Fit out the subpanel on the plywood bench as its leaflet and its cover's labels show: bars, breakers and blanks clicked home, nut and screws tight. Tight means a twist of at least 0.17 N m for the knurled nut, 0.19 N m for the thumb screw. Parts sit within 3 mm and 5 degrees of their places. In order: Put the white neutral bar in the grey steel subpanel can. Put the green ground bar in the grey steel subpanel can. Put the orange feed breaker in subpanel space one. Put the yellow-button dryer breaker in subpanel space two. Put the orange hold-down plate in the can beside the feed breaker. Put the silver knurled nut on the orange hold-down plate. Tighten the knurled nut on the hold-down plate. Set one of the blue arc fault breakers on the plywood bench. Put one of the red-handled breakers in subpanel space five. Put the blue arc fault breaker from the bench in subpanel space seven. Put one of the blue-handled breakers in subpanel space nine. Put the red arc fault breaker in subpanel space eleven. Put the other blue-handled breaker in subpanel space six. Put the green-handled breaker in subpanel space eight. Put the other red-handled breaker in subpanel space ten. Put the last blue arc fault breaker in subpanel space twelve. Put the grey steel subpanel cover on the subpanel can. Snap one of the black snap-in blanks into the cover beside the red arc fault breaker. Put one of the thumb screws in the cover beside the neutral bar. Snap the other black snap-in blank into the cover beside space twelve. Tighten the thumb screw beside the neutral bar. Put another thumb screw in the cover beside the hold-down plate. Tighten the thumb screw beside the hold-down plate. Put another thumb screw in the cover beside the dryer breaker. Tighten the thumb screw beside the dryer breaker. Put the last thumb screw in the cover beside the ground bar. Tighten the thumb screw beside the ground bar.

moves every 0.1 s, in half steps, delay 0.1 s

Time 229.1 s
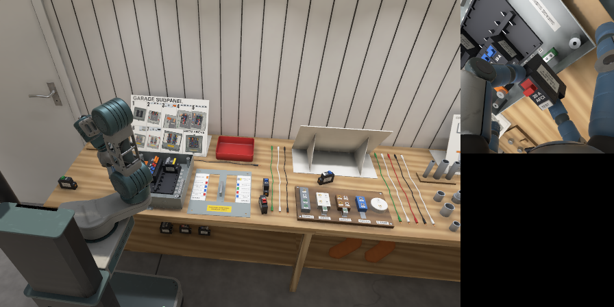C541 R390750514521596520402520509047t500467657i599500655m500533657r402500656e413645458

R597504529e514502476
R571522523e501504496
R544542515e488508516
R521556506e481512531
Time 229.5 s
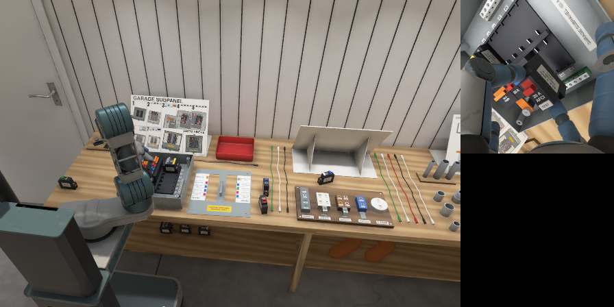C541 R407755519521596519402520509047t500467657i599500655m500533657r402500656e414646457

R504560501e477514535
R499542502e481512523
R497514500
hold
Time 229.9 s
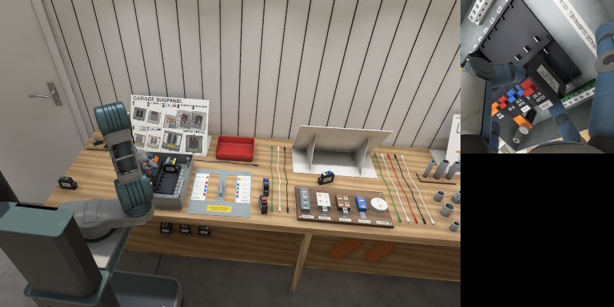C541 R407764519522596520403520509047t500467657i599500655m500533657r402500656e410649462

hold
hold
R500502503
R501506506
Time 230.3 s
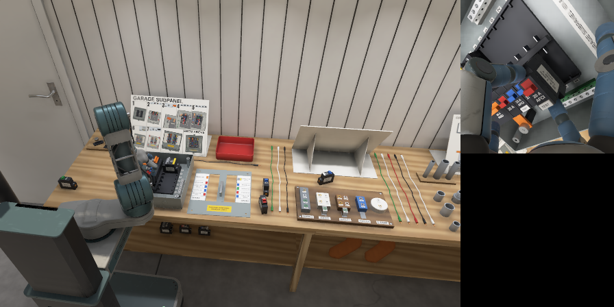C541 R407764519522596520402520509047t500467657i599500655m500533657r402500656e410649462

R501508506
R499510504
R500510503
R502510501
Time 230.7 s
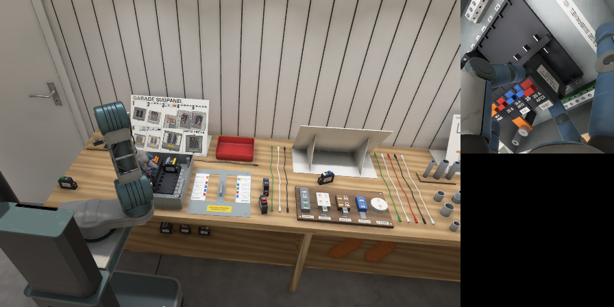C541 R407766520522596520402520509047t500467657i599500655m500533657r402500656e409649464

R500510500
R498510499
R500510500
R500510500
